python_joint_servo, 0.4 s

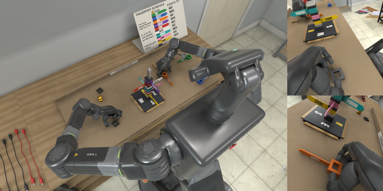R joints 56 39 -64 60 105 -78 -73, 478 -239 24, -21 1 -98, 7 100 0, 19, tips 17 23 107, 17 69 109, 6 45 63, -10 43 56, -22 41 51. L joints 63 52 -88 85 122 -67 -58, 363 208 38, -44 -5 -90, -12 99 0, 26, tips 16 -18 107, 16 -75 108, 6 -44 74, -10 -40 66, -21 -39 60. Torso joints 340. Base. Camera -76 328 1004, 43 -31 -85, -57 -82 1
right.servo_j([0.978, 0.685, -1.113, 1.050, 1.836, -1.368, -1.268])
right.gripper.move(0.019)
right.move_thumb(0.017, 0.023, 0.107)
right.move_index(0.017, 0.069, 0.109)
right.move_middle(0.006, 0.045, 0.063)
right.move_ring(-0.010, 0.043, 0.056)
right.move_little(-0.022, 0.041, 0.051)
left.servo_j([1.106, 0.909, -1.538, 1.478, 2.132, -1.170, -1.013])
left.gripper.move(0.026)
left.move_thumb(0.016, -0.018, 0.107)
left.move_index(0.016, -0.075, 0.108)
left.move_middle(0.006, -0.044, 0.074)
left.move_ring(-0.010, -0.040, 0.066)
left.move_little(-0.021, -0.039, 0.060)
torso.move(0.340)
base.move(0.000, 0.000, 0.000)

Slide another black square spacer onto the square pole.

right.servo_j([0.914, 0.806, -1.059, 1.240, 1.826, -1.179, -0.901])
right.gripper.move(0.026)
right.move_thumb(0.016, 0.019, 0.106)
right.move_index(0.016, 0.076, 0.108)
right.move_middle(0.006, 0.043, 0.070)
right.move_ring(-0.010, 0.041, 0.062)
right.move_little(-0.022, 0.039, 0.056)
left.servo_j([1.106, 0.909, -1.538, 1.477, 2.132, -1.170, -1.013])
left.gripper.move(0.027)
left.move_thumb(0.017, -0.018, 0.107)
left.move_index(0.016, -0.076, 0.108)
left.move_ring(-0.010, -0.040, 0.065)
left.move_little(-0.021, -0.039, 0.059)
